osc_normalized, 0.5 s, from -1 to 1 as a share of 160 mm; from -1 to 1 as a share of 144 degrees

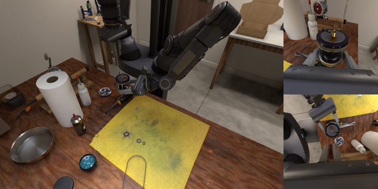R 404 66 247, -1 2 -100, 100 -7 -1, 11. L 412 99 73, 30 -89 -34, -95 -32 0, 69. Base. Camera 863 514 594, -60 -41 -69, -56 83 0

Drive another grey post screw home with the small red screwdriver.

[-0.016, -0.014, -0.004, 0.005, -0.009, 0.445, 1.00, 0.000, 0.000, 0.000, 0.000, 0.000, 0.000, -0.08, 0.000, 0.000, 0.000]
